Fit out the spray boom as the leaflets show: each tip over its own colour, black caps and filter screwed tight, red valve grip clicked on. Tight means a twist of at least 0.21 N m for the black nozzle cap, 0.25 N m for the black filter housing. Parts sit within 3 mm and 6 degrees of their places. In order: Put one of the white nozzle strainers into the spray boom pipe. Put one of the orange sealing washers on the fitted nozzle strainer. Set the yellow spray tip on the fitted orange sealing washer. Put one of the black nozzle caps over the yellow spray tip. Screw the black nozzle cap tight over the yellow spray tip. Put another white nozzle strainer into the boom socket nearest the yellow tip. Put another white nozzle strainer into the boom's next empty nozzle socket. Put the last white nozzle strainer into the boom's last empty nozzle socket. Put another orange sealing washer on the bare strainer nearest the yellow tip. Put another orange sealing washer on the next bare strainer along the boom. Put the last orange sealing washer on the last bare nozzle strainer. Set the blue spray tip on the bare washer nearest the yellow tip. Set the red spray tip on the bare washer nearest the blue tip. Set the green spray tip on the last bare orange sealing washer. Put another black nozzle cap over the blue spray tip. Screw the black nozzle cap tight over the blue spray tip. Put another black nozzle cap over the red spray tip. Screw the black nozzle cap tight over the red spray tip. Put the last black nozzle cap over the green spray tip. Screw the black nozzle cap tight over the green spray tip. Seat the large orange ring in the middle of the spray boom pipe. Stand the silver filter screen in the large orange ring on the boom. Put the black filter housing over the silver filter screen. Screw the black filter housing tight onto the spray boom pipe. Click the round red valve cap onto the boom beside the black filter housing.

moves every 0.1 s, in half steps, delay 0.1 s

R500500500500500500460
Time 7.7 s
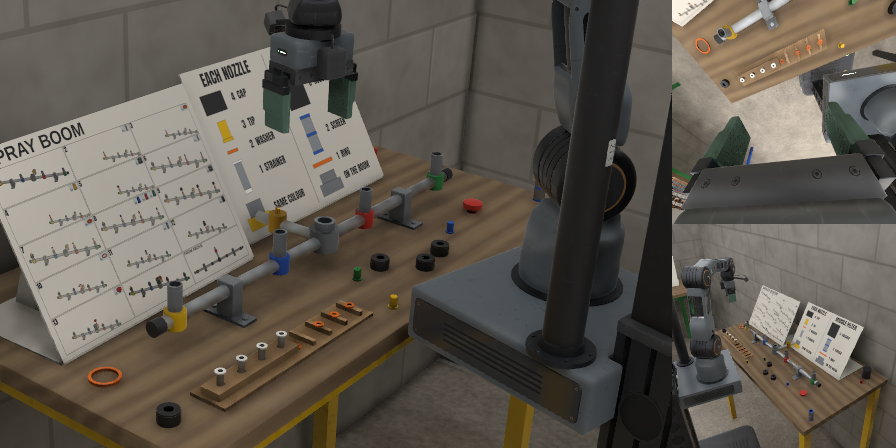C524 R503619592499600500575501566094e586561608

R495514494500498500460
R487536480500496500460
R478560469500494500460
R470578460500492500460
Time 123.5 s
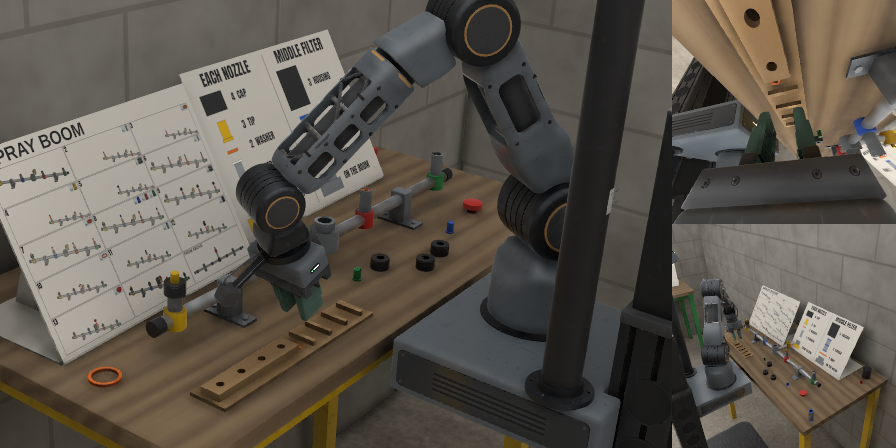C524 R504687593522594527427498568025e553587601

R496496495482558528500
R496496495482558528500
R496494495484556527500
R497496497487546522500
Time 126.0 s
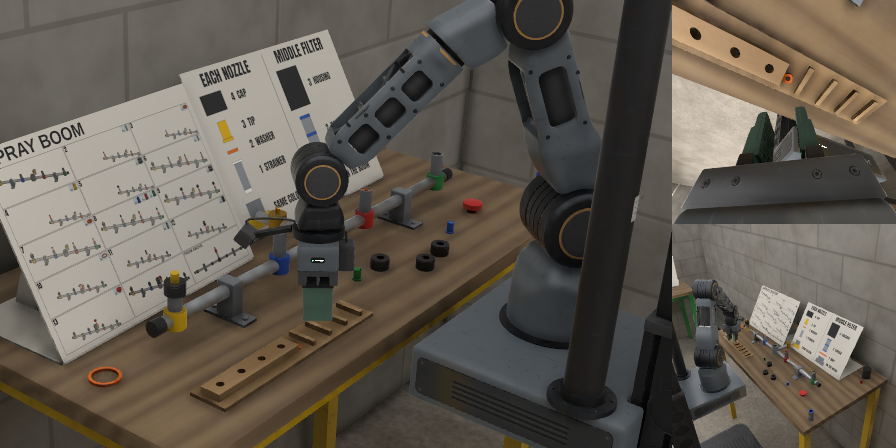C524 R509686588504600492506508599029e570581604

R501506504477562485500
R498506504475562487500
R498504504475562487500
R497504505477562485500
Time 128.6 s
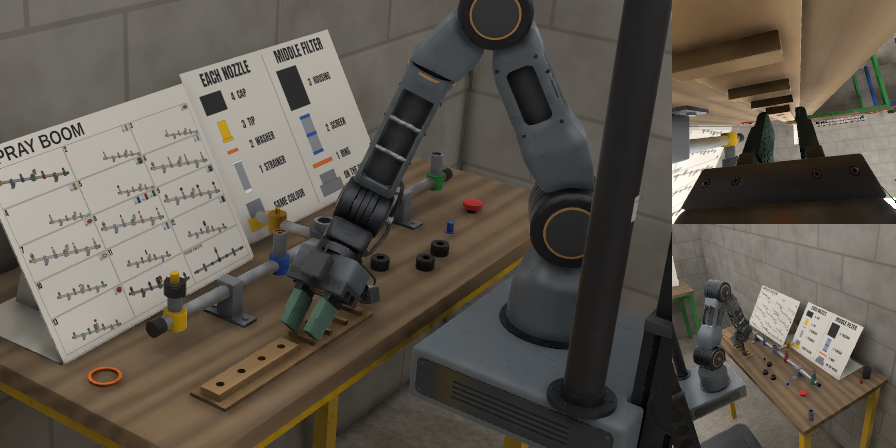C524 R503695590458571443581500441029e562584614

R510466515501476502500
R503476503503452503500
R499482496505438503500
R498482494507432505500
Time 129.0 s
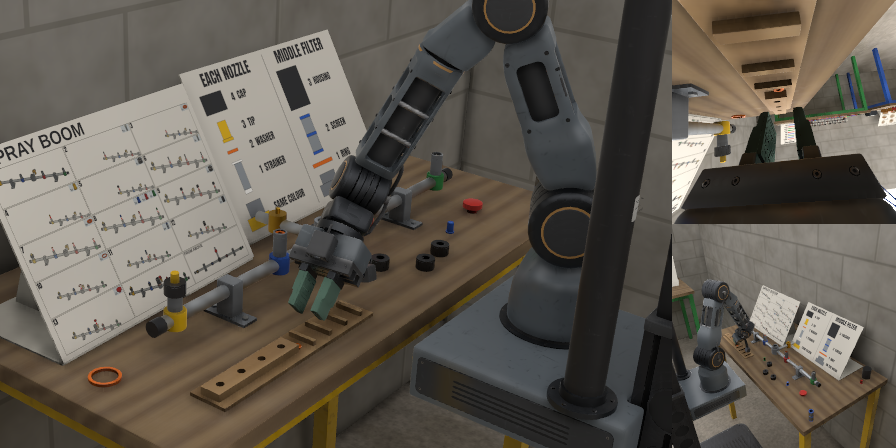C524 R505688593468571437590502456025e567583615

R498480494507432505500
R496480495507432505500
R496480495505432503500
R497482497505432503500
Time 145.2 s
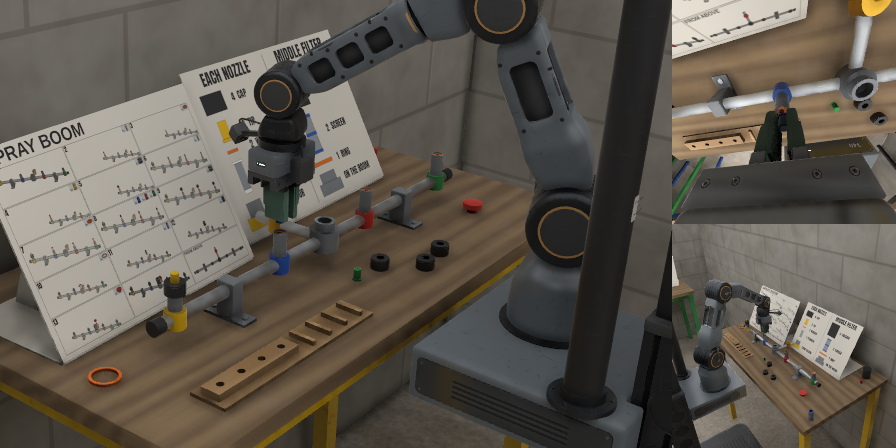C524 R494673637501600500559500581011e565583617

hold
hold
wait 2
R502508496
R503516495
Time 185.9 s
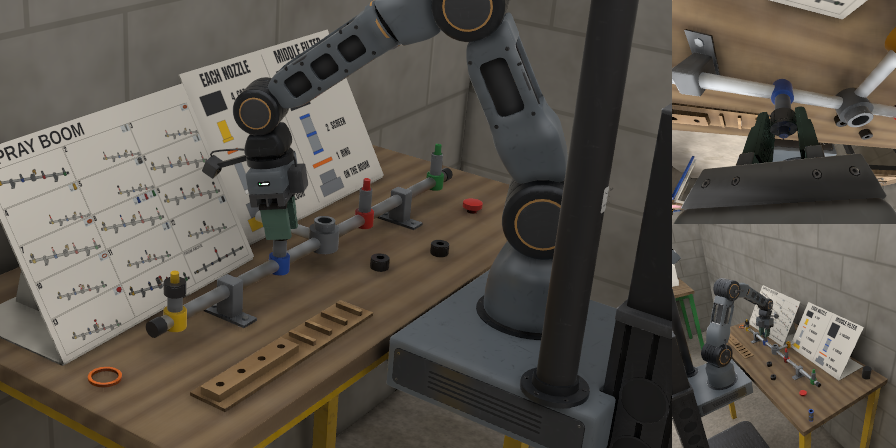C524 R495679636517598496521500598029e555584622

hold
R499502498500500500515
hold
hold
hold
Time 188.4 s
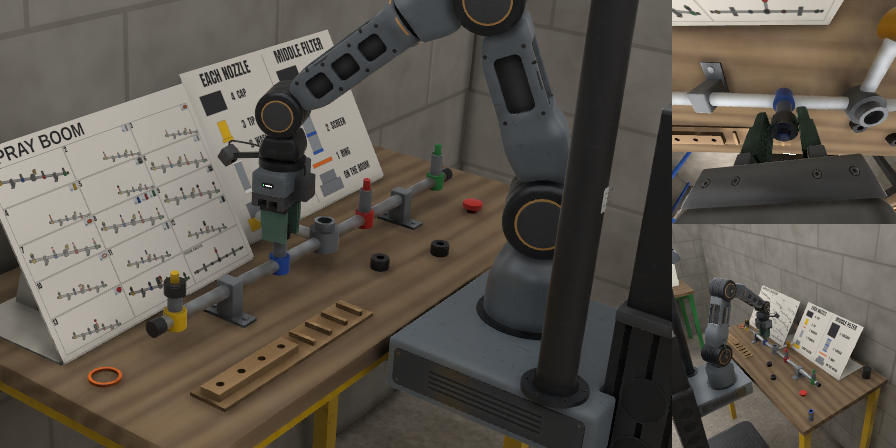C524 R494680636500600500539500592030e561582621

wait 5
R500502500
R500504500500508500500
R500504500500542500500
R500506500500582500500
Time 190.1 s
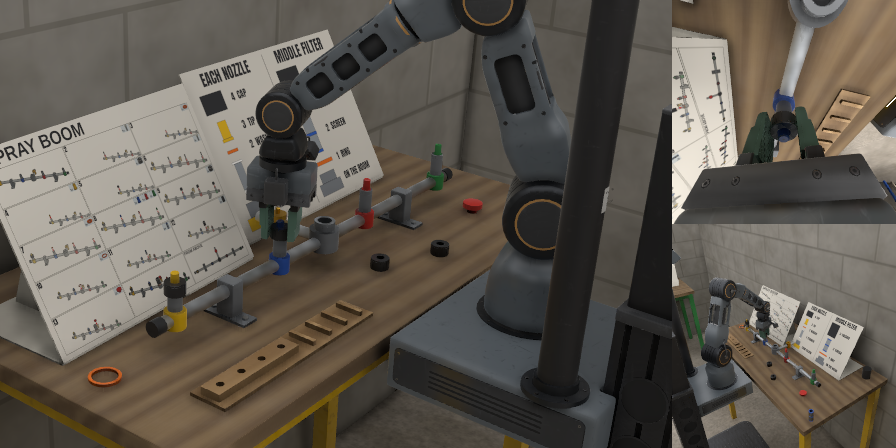C524 R494680636499600499596500471029e561582621

R500504500502604499500
R500504500502604499500
R500504500502604499500
R500504500500596497500
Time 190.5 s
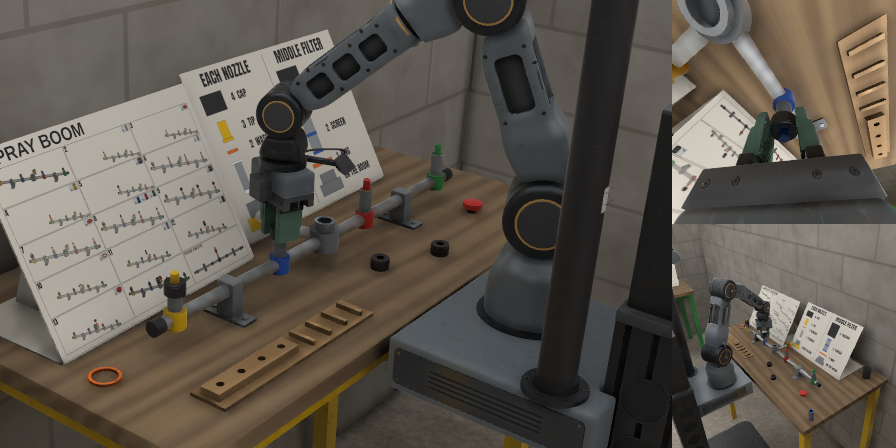C524 R494680636499600500548500412029e562582621

R500504500500560497500
R500504500500522497500
hold
hold
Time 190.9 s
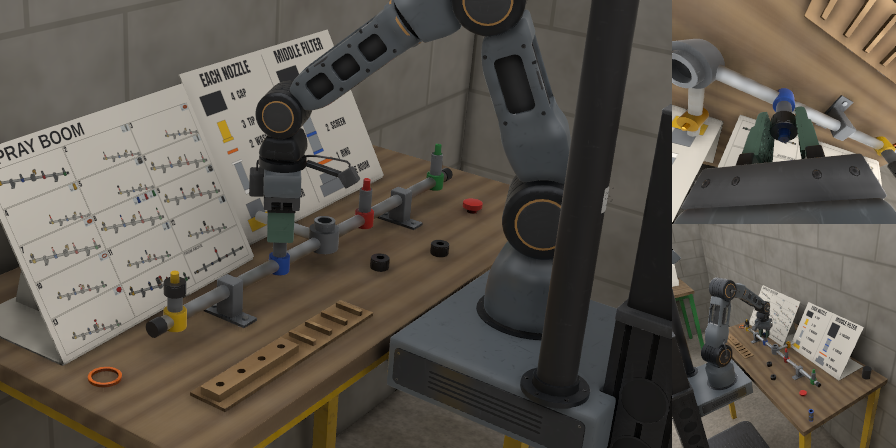C524 R494680636499600500504500400029e561582621

R500504500502500499510
R500504500502500499508
hold
hold
hold
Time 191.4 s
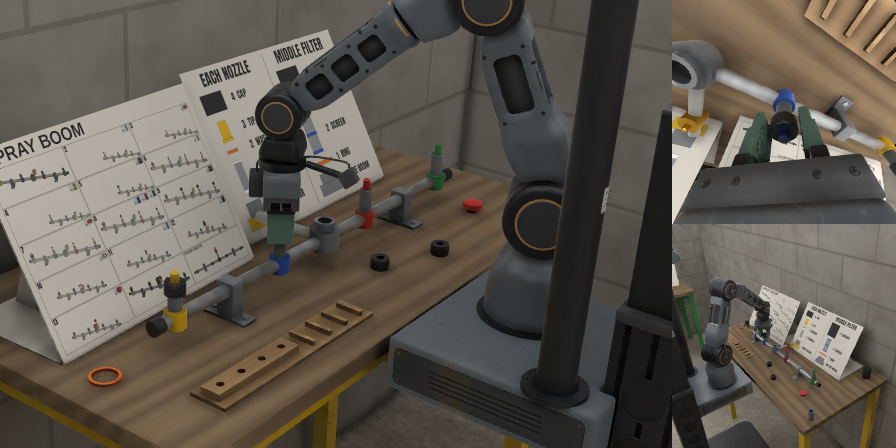C524 R494681636500600500504500400039e561582621

R500500500500500500500
R500500500500492500500
R500500500500452500500
R500500500500408500500
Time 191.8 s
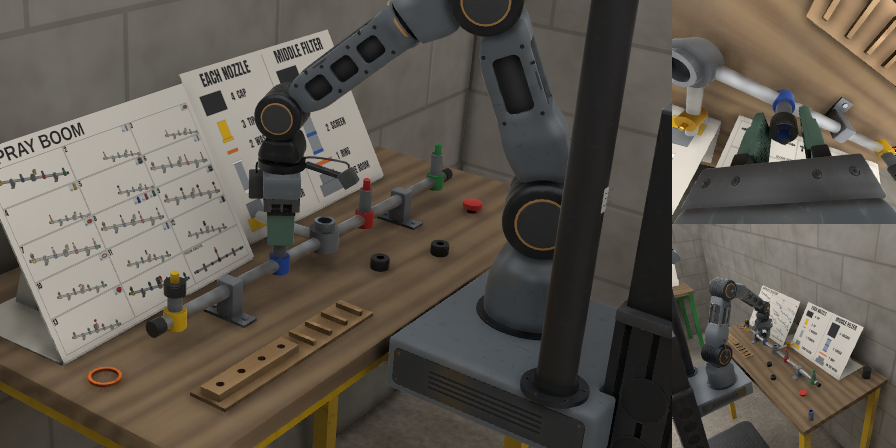C524 R494681636500600500511500401037e561582621

R500500500497386500500
R501500502497380500500
R501500502500382500500
R500498500500384500500
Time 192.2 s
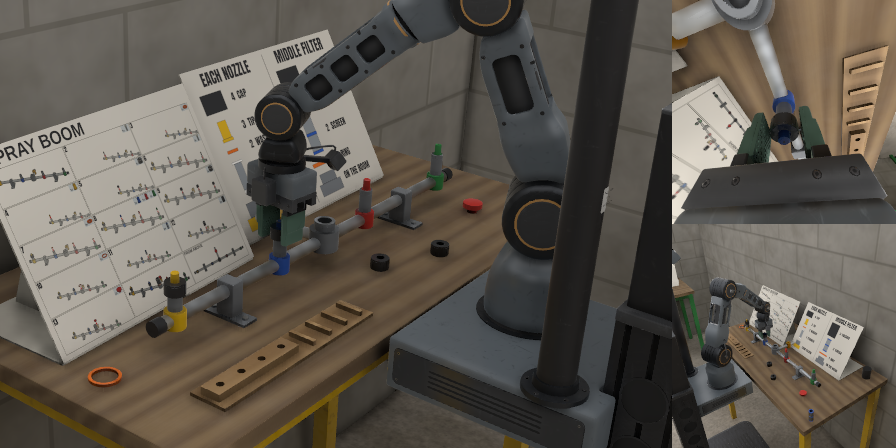C524 R494681636500600500581500442037e561582621

R499498498499382498500
R500500500497382500500
R500500500498382501500
R500500500500384500500
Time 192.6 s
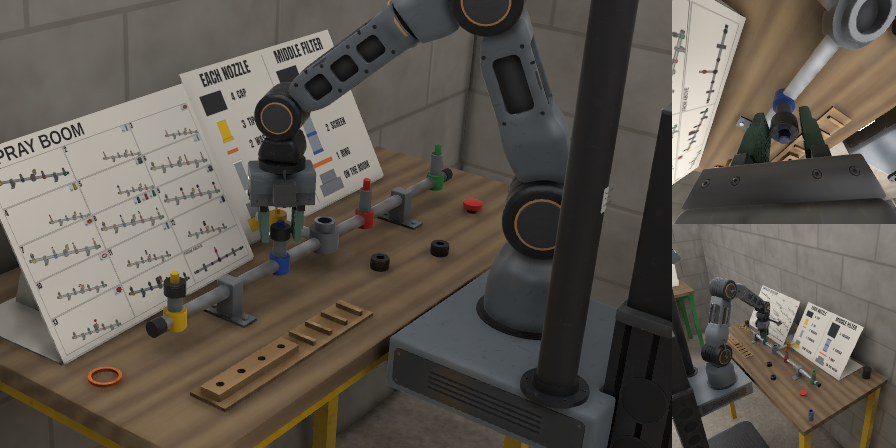C524 R494681636500600500596500526037e561582621

R500500500500382500500
R500500500499380498500
R501500502499382498500
R500500500500382500500
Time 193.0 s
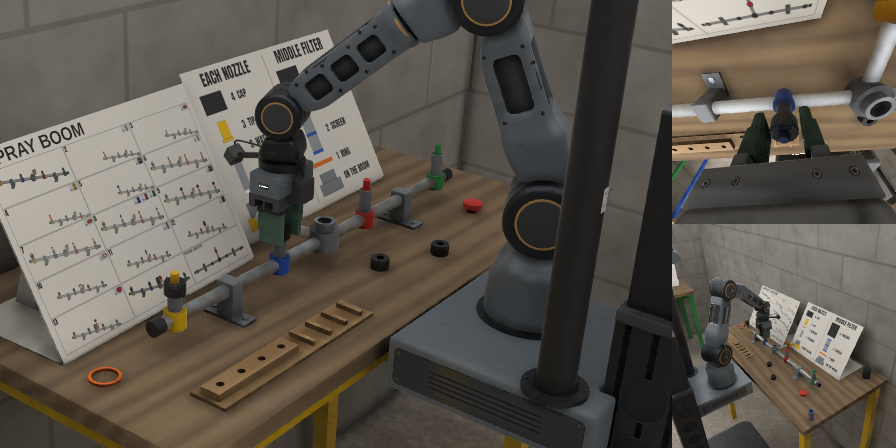C524 R494680636500600500541500591037e561582621

R500500500498384501500
R500500500497380500500
R500500500499382498500
R500500500500382500500
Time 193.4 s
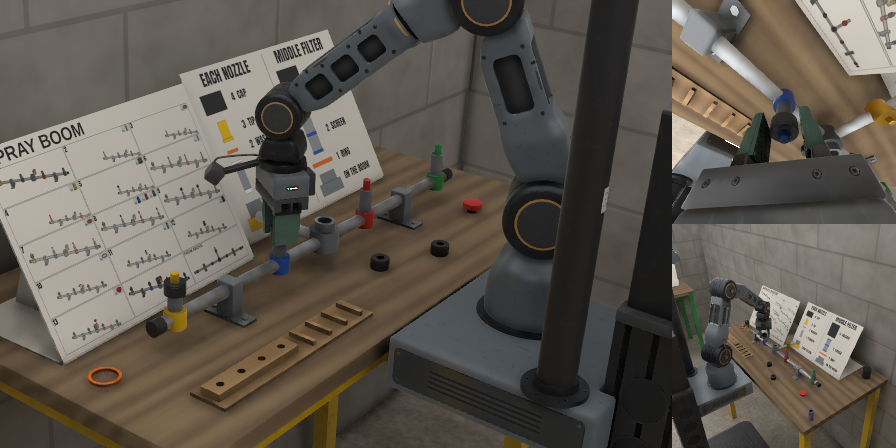C524 R494681636500600499455501589037e561582621

R500500500500380500500
R500500500500382500500
R500500500498382501500
R500498500497382500500
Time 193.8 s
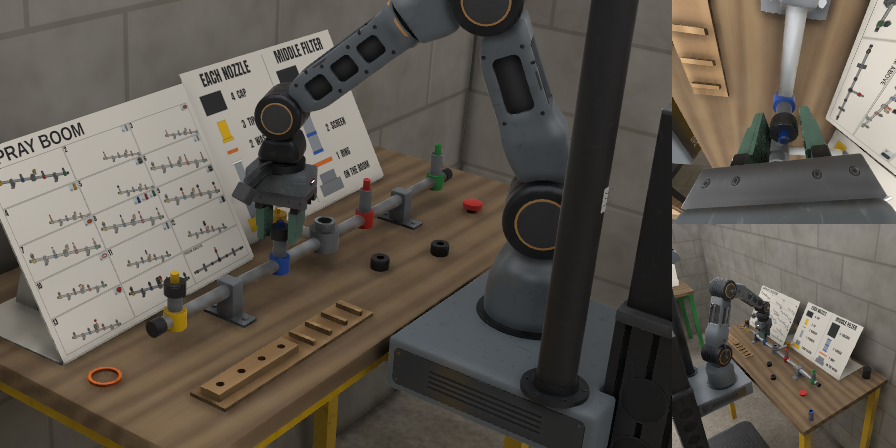C524 R494681636500600500402500522037e561582621

R501498502499382498500
R500500500500382500500
R500500500498382501500
R500500500498390501500
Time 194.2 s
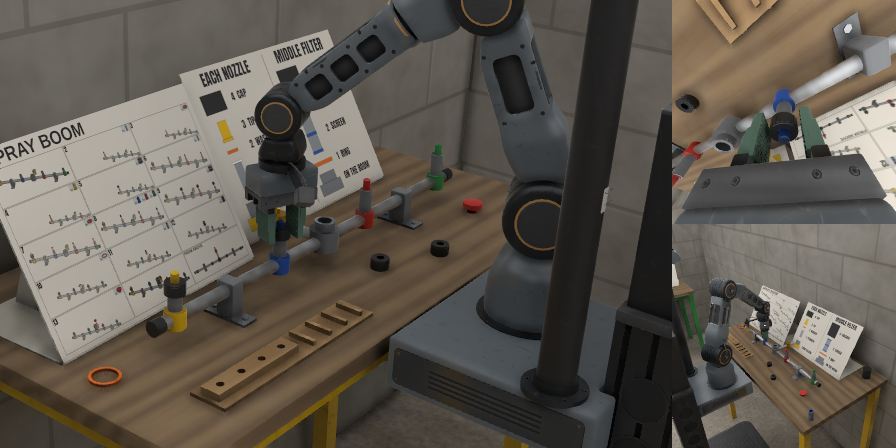C524 R494680636500600500421500438037e561582621

R500500500500430500500
hold
R500500500500496500500
hold
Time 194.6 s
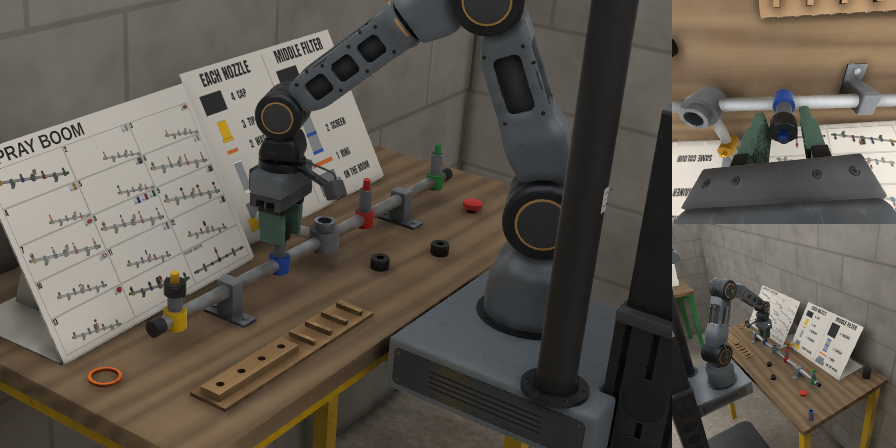C524 R494680636500600500454500411037e561582621

hold
R500500500500502500463
hold
R500500500500500500500
hold
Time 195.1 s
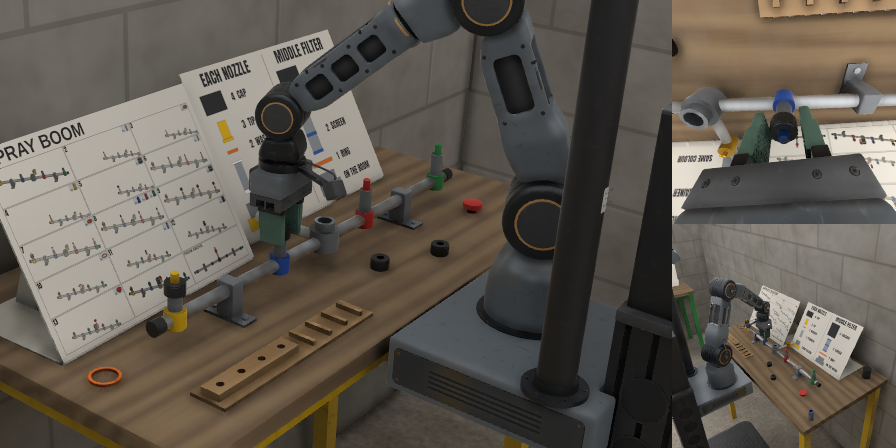C524 R494680636500600500453500412036e561582621

hold
hold
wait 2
R500500500500548500500
R500500500500598500500
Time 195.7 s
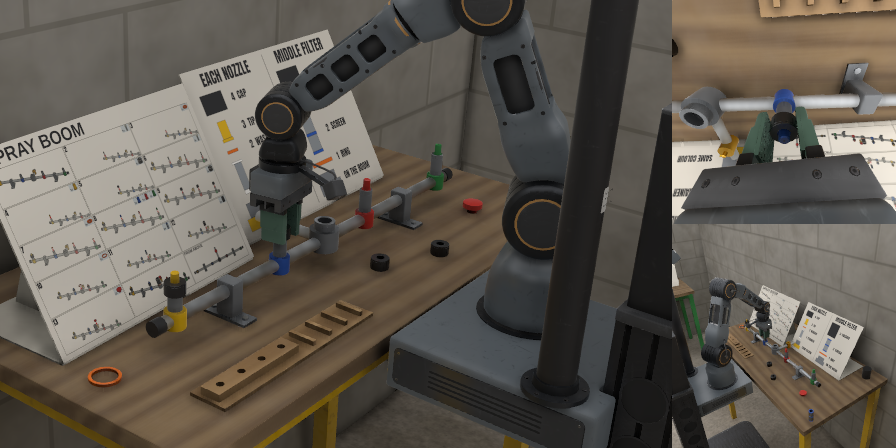C524 R494680636500600500453500412029e561582621

R500500500500618500500
R500500500502618499500
R500500500502620499500
R500500500502620499500
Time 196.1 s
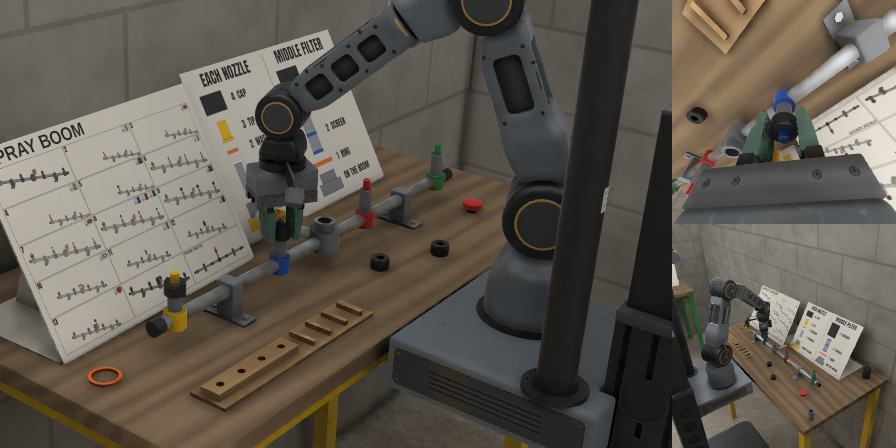C524 R494681636500600500404500471029e561582621

R500500500502620499500
R500500500502620499500
R500500500502618499500
R500500500502618499500
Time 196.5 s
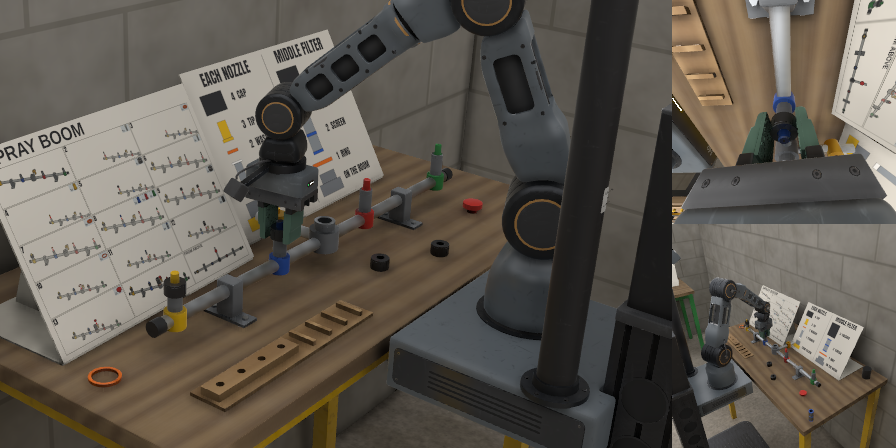C524 R494681636499600499417500556029e561582621

R500500500502618499500
R500500500502620499500
R500500500502618499500
R500500500502618499500
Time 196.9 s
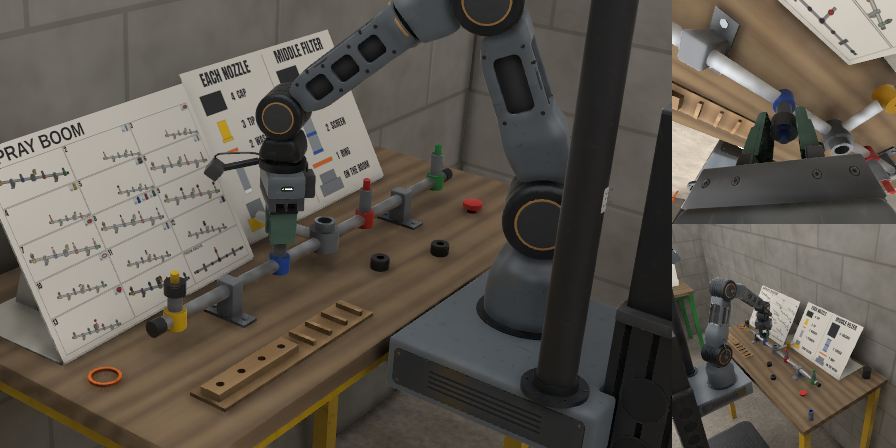C524 R494681636499600500492500600029e561582621

R500500500502620499500
R500500500502618499500
R500498500502616499500
R500498500502618499500
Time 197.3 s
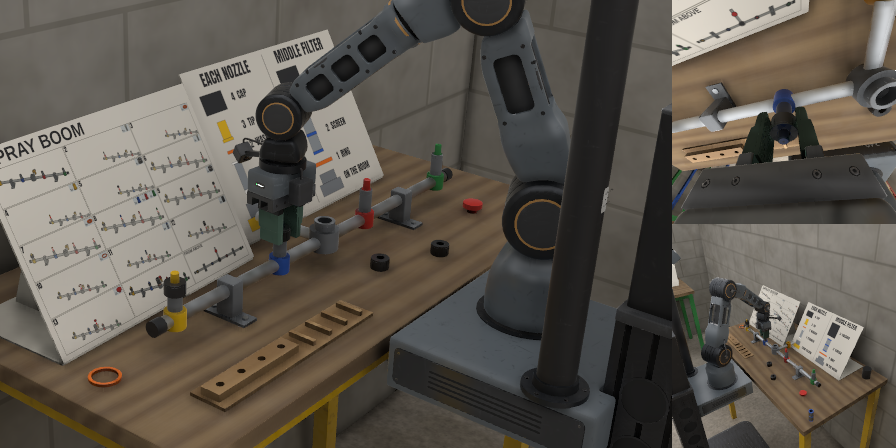C524 R494681636499600500572501569029e561582621

R500498500502618499500
R500498500502620499500
R500498500502618499500
R500498500500616497500
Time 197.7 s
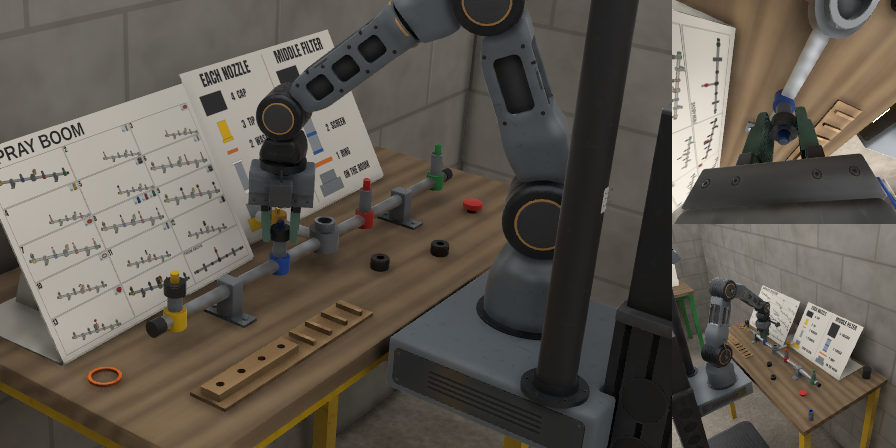C524 R494681636499600500599501488029e561582621

R500498500500620497500
R500498500502620499500
R500498500502618499500
R500498500502608499500
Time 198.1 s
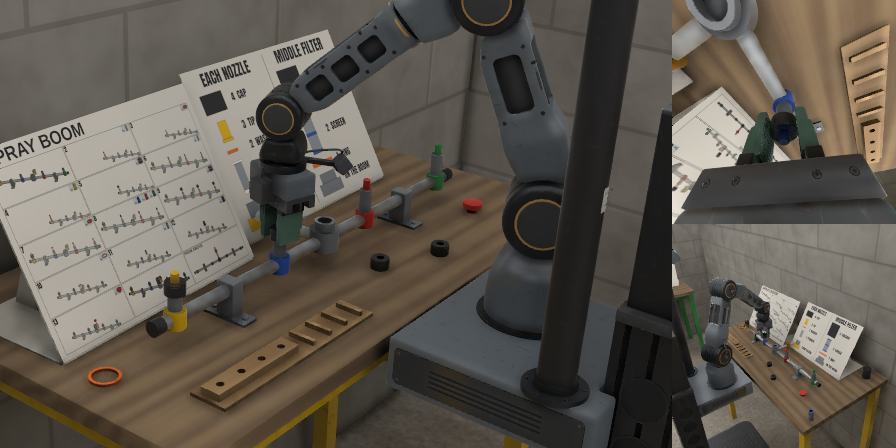C524 R494681636499600500553500415029e561582621

R500498500500572500500
hold
hold
hold
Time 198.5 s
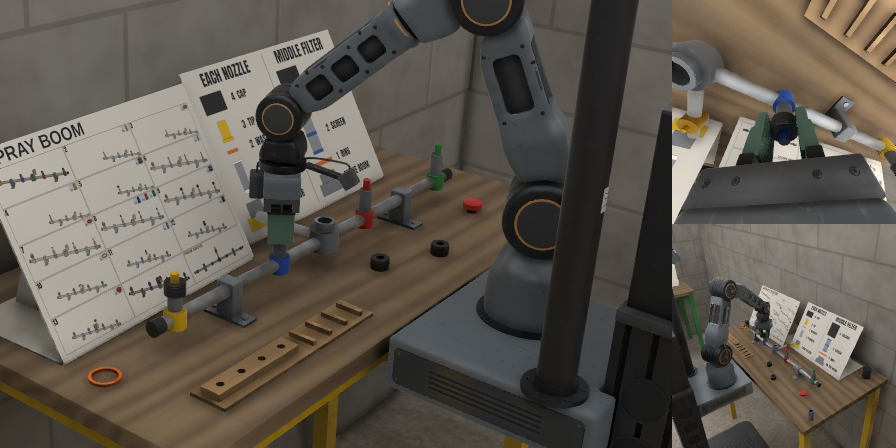C524 R494681636500600500504500400029e561582621

hold
hold
R500496500
hold
hold
R500496500500500500510
R500496500500500500508
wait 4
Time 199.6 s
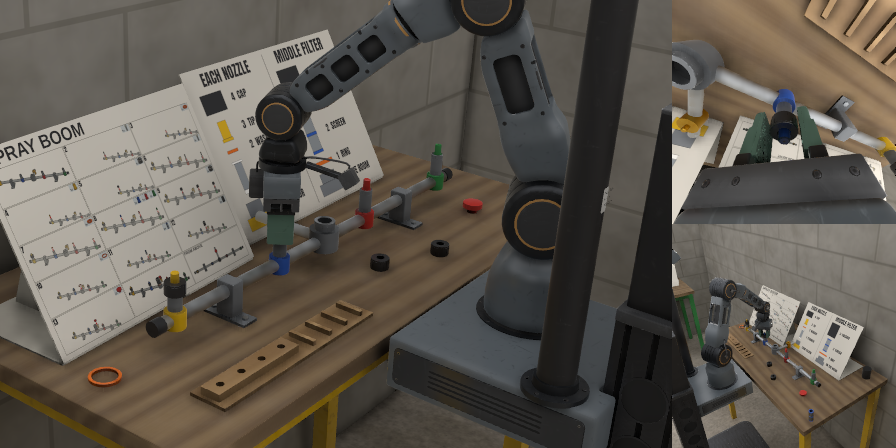C524 R494680636499600500504500400037e561582621

R500502500499474498500
R500502500499428498500
R500500500500394500500
R500500500500382500500
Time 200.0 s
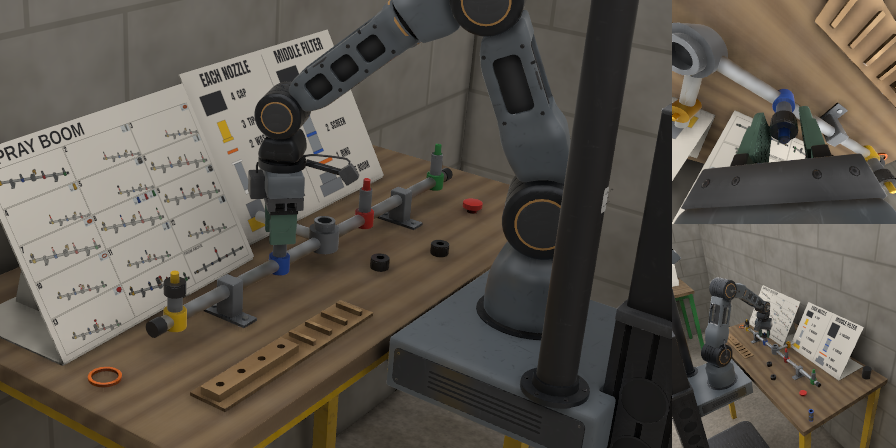C524 R494681636500600500528500404037e561582621

R500500500500382500500
R500500500499382498500
R502500499497382500500
R500500500498384501500
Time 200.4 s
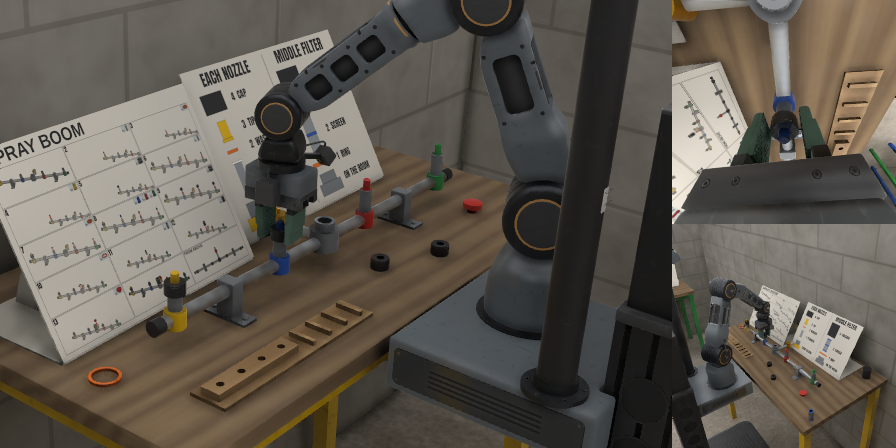C524 R494681636500600500592500461037e561582621

R501500502498382501500
R500498500499382498500
R500500500499382498500
R500500500500382500500
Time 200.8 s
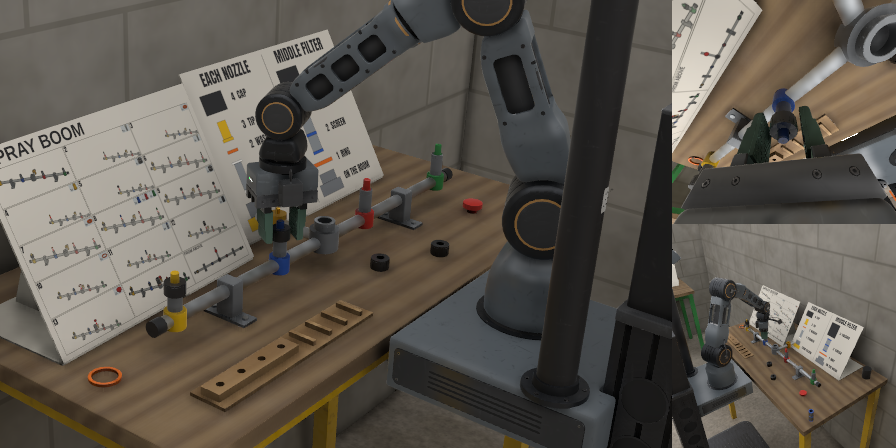C524 R494680636500600500589500546037e561582621

R500500500498382501500
R500500500498380501500
R500500500500382500500
R500500500500382500500
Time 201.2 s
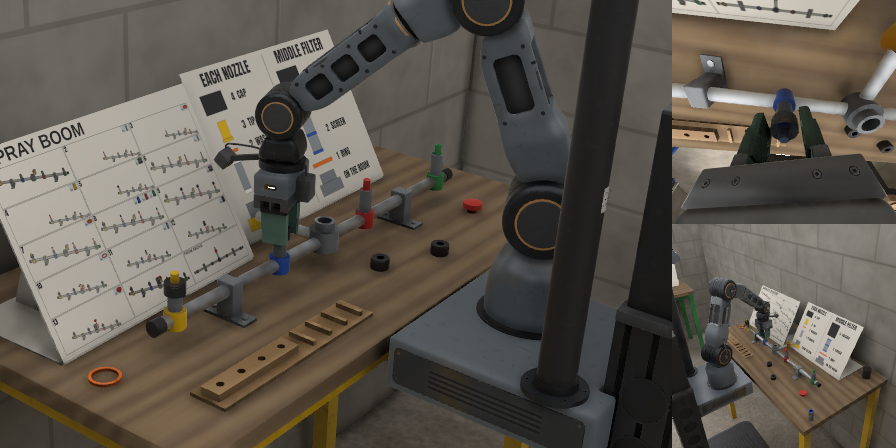C524 R494681636500600500520500598037e561582621

R500500500499382498500
R500500500499382498500
R500500500500382500500
R500500500498384501500
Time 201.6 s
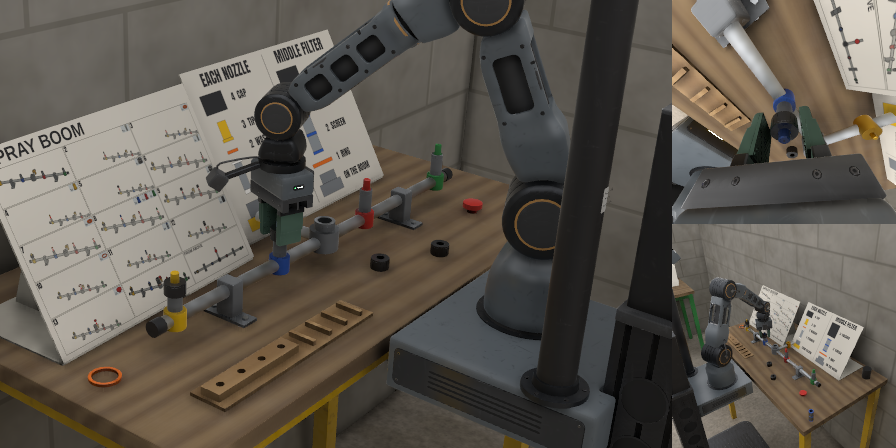C524 R494681636500600500436500577037e561582621

R500500500498382501500
R501498502500382500500
R500498500500382500500
R500500500499382498500
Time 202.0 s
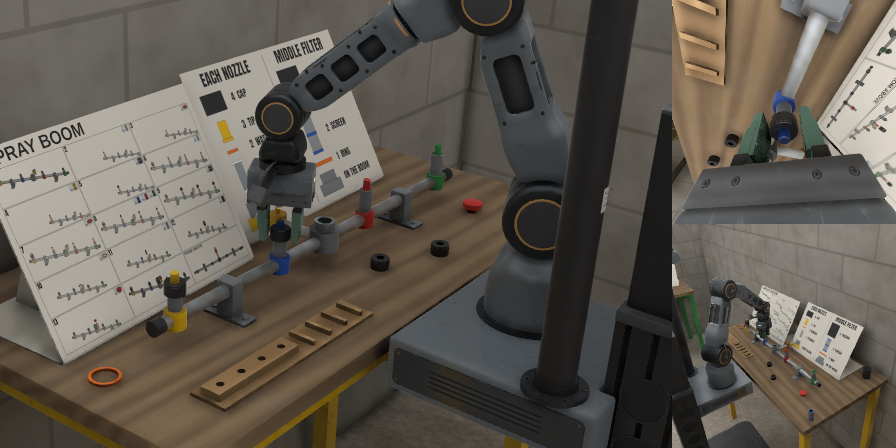C524 R494680636500600500400500500037e561582621

R500502500499382498500
R500500500498382501500
R500500500498408501500
R500500500500456500500
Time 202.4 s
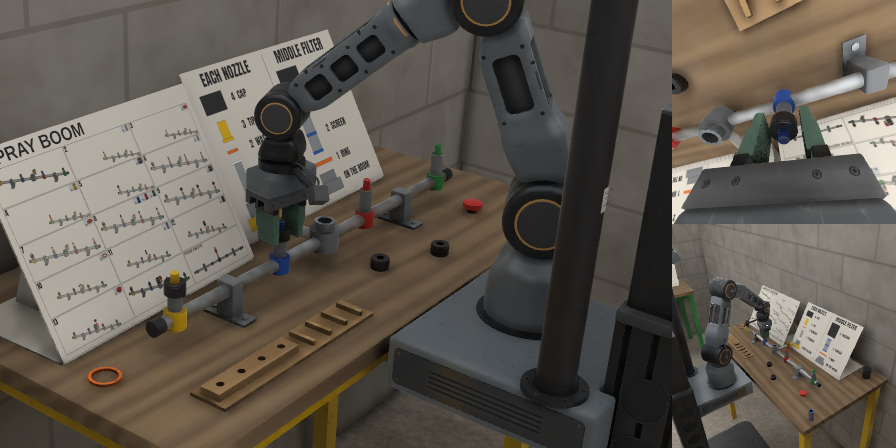C524 R494681636500600500437500423037e561582621

R500500500500488500500
hold
hold
R498500501500502500463
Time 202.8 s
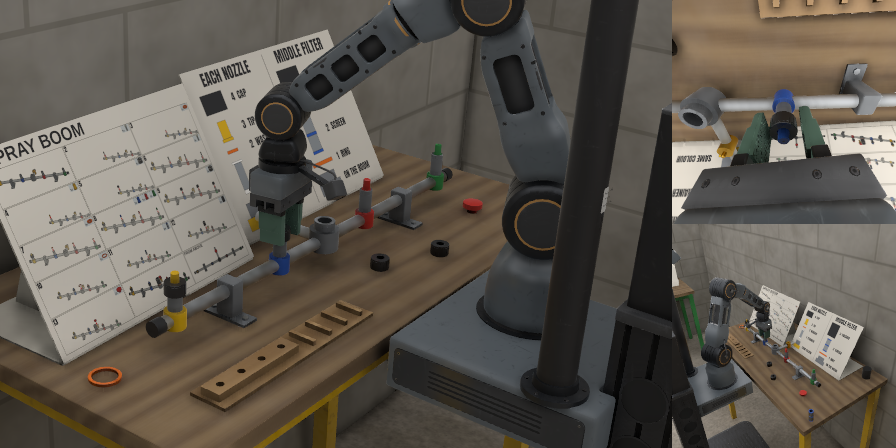C524 R494681636500600500454500411037e561582621

hold
R500500500500500500500
hold
hold
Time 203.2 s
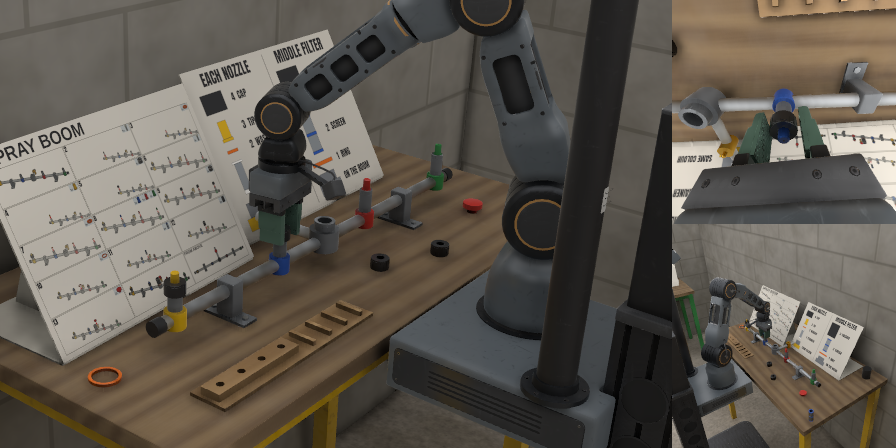C524 R494681636500600500453500412031e561582621

hold
hold
hold
R500500500500548500500
R500500500500598500500
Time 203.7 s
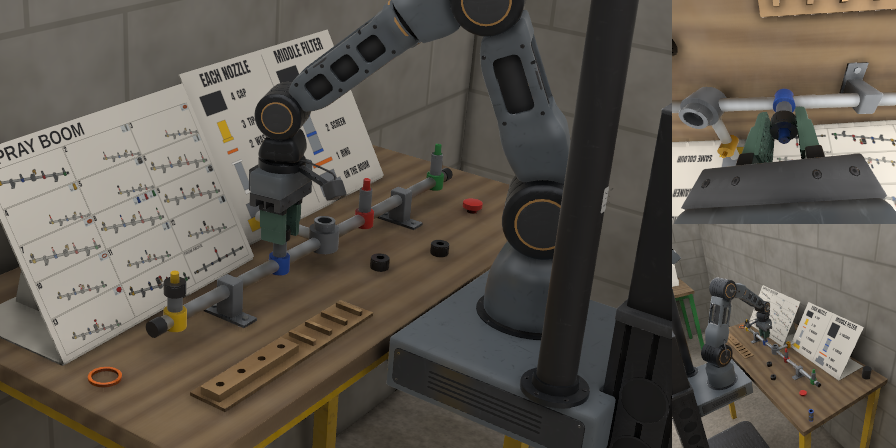C524 R494681636500600500450500414029e561582621

R500500500502618499500
R500500500502618499500
R500500500502618499500
R500500500502618499500
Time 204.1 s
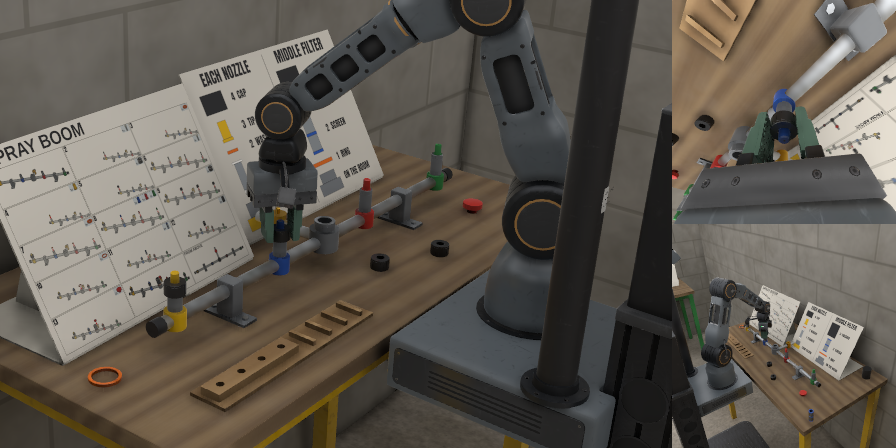C524 R494681636500600499401500483029e561582621

R500500500502618499500
R500500500502618499500
R499500498502618499500
R499500498502616499500
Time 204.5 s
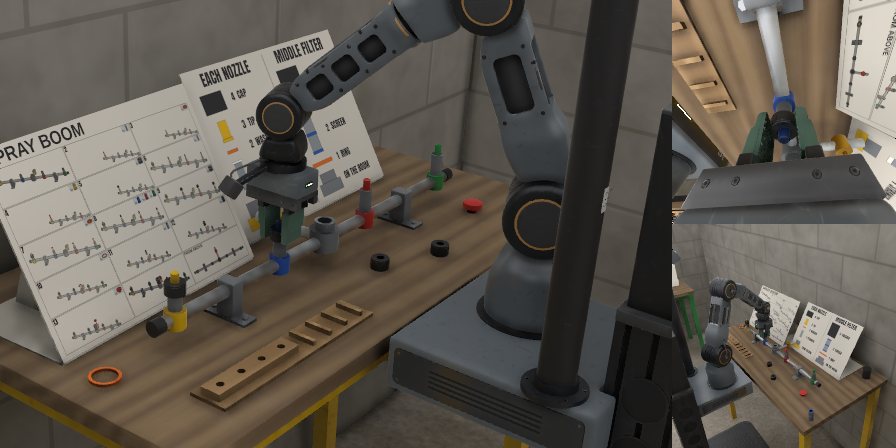C524 R494681636499600499424500565029e561582621

R499500498502620499500
R499500498502618499500
R500500500502620499500
R500498500502618499500
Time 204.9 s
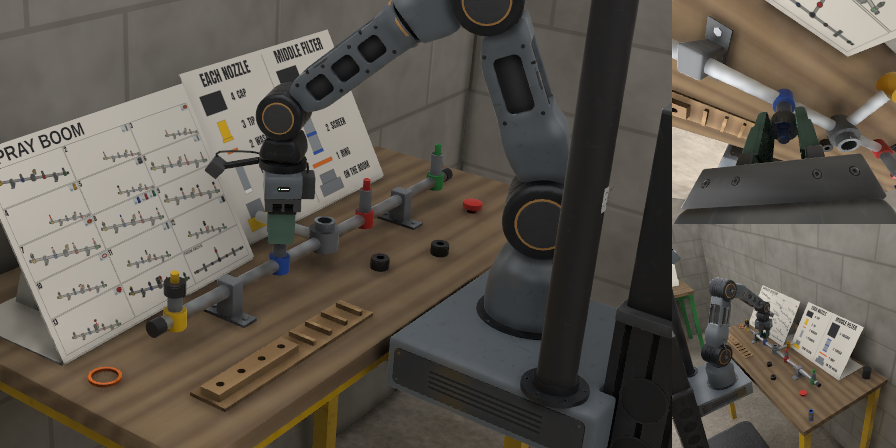C524 R494681636500600500503500600029e561582621

R500498500502618499500
R500498500502618499500
R500498500502618499500
R500498500502620499500
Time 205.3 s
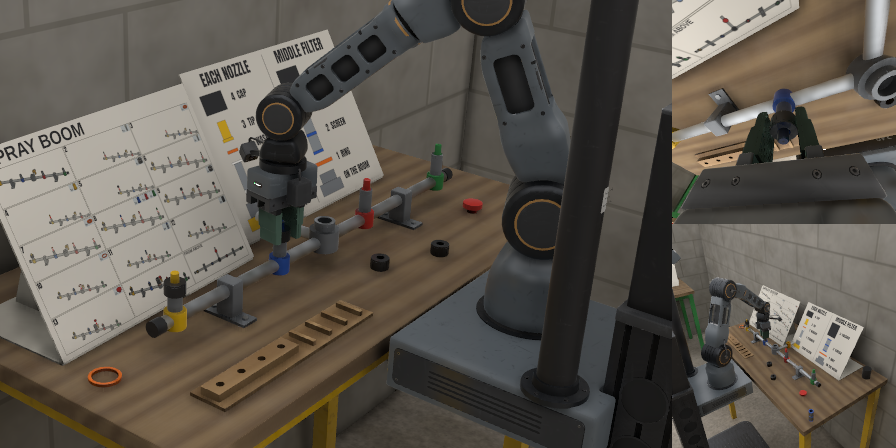C524 R494681636499600499579501561029e561582621

R500498500502618499500
R500498500502616499500
R500498500502618499500
R500498500500618497500
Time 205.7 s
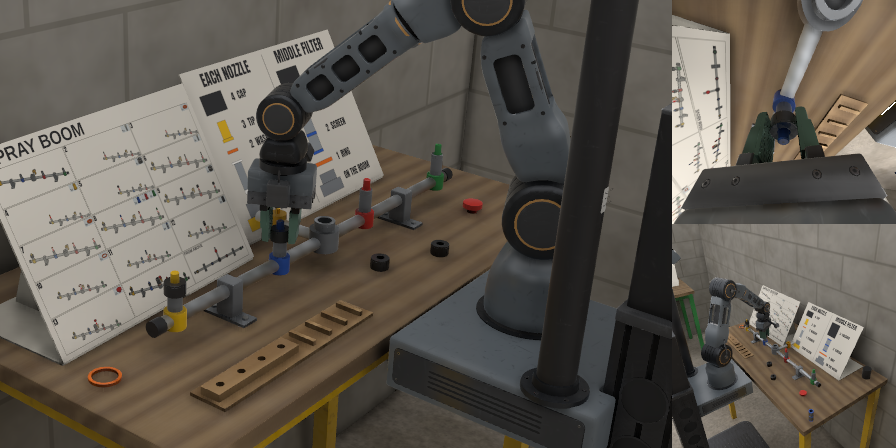C524 R494681636499600500597501477029e561582621

R500498500500618497500
R500498500500620497500
R500498500500618497500
R500498500500610497500
